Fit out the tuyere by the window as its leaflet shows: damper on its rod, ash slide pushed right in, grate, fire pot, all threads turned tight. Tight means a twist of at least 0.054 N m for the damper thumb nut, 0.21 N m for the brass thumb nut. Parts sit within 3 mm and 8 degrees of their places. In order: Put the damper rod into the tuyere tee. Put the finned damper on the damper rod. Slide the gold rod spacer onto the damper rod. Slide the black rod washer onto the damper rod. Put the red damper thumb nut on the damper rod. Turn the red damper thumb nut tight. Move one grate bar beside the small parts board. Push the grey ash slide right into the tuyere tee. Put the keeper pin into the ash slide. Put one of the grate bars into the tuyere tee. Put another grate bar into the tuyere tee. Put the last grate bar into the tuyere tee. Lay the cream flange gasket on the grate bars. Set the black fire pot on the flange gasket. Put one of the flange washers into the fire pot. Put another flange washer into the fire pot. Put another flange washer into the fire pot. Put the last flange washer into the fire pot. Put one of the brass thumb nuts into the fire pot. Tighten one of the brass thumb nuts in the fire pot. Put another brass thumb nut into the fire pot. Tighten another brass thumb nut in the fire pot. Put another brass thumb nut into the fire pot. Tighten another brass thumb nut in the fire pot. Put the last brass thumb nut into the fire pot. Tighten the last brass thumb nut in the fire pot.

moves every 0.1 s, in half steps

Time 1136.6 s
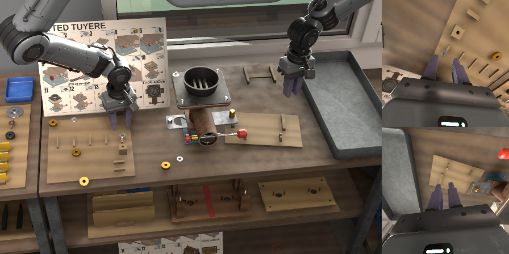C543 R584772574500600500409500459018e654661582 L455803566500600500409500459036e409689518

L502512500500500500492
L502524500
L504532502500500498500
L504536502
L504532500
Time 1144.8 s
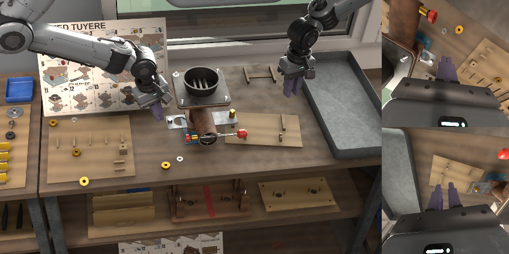C543 R584772574500600500409500460018e654661582 L485782553520598507413521455001e400683521

L463574480509528481500
L477580484509528481500
L491582491509526481500
L500576496507520486500
L508566499505514490500
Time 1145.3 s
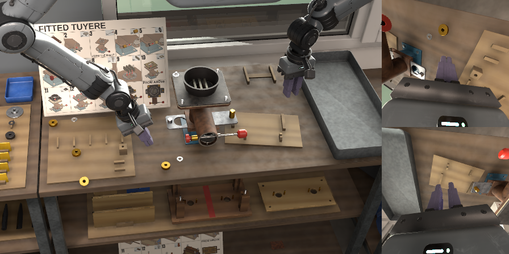C543 R584772574500600500409500460018e654661582 L479806549541591507411541482001e403686523

L510548501502508494500
L510530501
L506514500
hold
hold
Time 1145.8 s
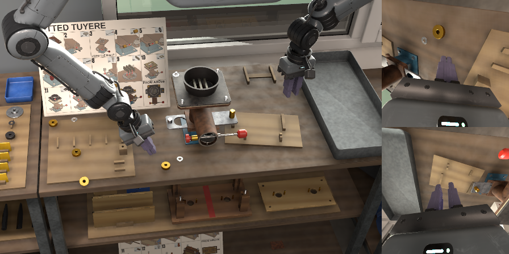C543 R584772574500600500409500459018e654661582 L481813549543590507411544486001e408691525

hold
hold
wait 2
L502504500
L504508500
L506510502e507506509
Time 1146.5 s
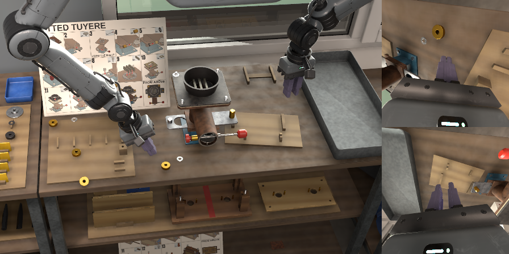C543 R584772574500600500409500460018e654661582 L481814549543590506411544486001e409691525

L506510502502500500500e507506509
L504510502
L504508500500500502512
L504504500
L502502502500500500500
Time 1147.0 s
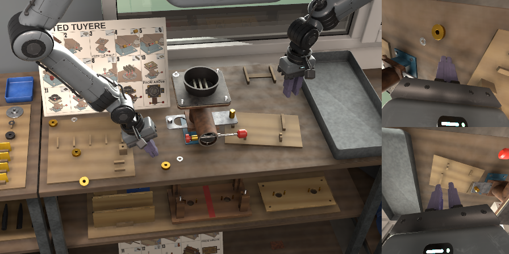C543 R584772574500600500409500459018e654661582 L482816550542590507411543486001e411693526

hold
hold
hold
L498500500500500500504
L496496500
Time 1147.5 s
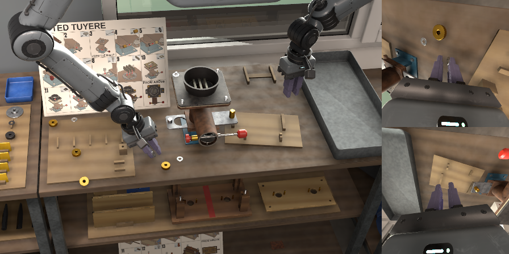C543 R584772574500600500409500459018e654661582 L483816550543590507411543486017e411693526

L490492497500500500505
L494486498
L494482498500500500509
L488474497
L484466497500500500505
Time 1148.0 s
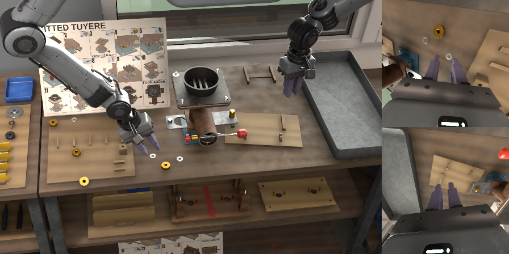C543 R584772574500600500409500459018e654661582 L480811549543590507411543486036e407689525

L484468499
L488476499
L494486500
hold
hold
hold
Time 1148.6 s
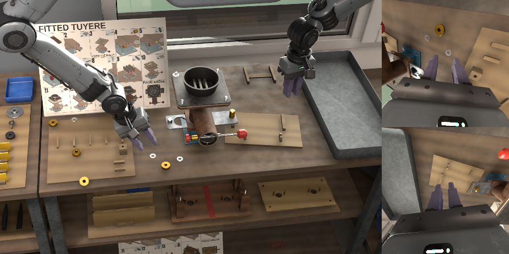C543 R584772574500600500409500460018e654661582 L477806549543590507411543486036e402685524

hold
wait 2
L502500500500498504500
L502498500497494510500
L506496498495490516500
L506494500493488522500
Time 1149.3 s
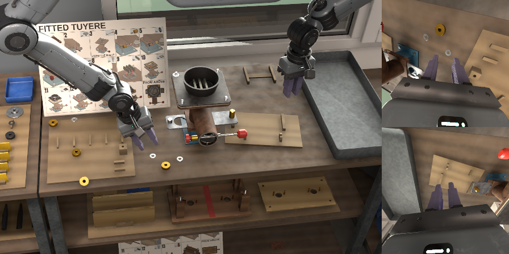C543 R584772574500600500409500459018e654661582 L478806549534594507408535480036e403686523

L506494498492484526500
L508494501492484528500
L508494499490484527500
L506496498490484527500e528522504
L506500498492486526500
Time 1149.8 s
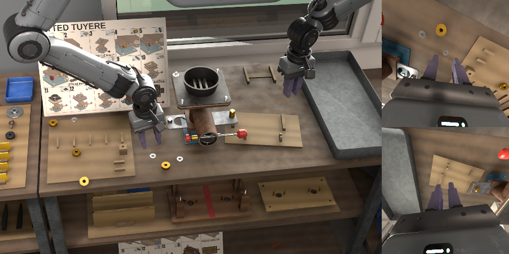C543 R584772574500600500409500460018e654661582 L480804548508600502407508464036e410691522

L506506500495488520500
L504514498495492512500
L500518500
L500512500500500502500
L500504500
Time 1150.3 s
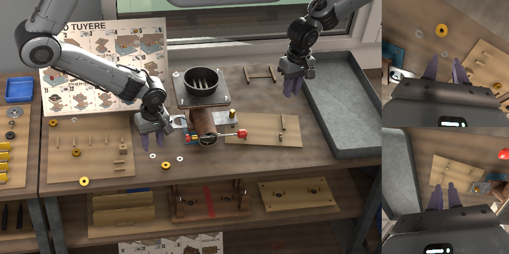C543 R584772574500600500409500459018e653661582 L481807548500600500409500459036e415695522

hold
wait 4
L500512500500500500492
L500524500
L500534502
L500538502
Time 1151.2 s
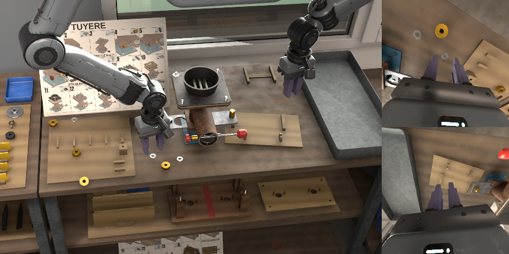C543 R584772574500600500409500460018e654661582 L481812548500600500409500460029e418697523

L502532500
L502522498
L500514500
L498512500
hold
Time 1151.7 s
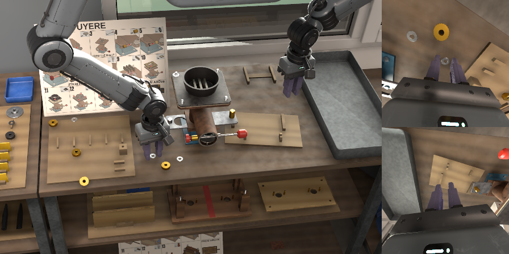C543 R584772574500600500409500459018e654661582 L481818548500600500409500460028e422699524

hold
L500504500500500500472
hold
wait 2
L500502500
L502502500500500500517
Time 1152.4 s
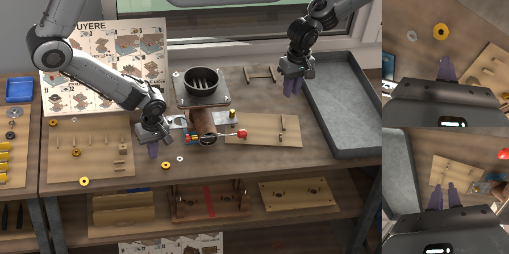C543 R584772574500600500409500459018e653661582 L480818548500600500409500460000e422699524

hold
hold
hold
hold
L500502500500500500488
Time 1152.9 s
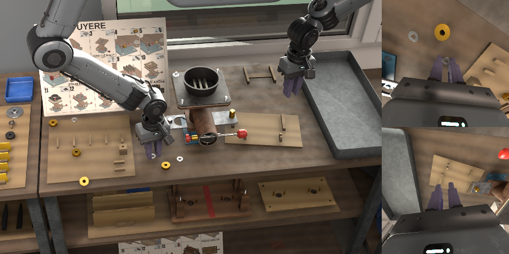C543 R584772574500600500409500460018e654661582 L481818549500600500409500460021e422699524

hold
hold
hold
hold
hold
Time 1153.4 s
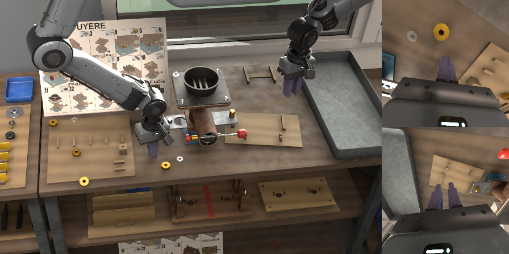C543 R584772574500600500409500460018e653661582 L481818548500600500409500460000e422699524

hold
hold
hold
L502502500500500500536
hold
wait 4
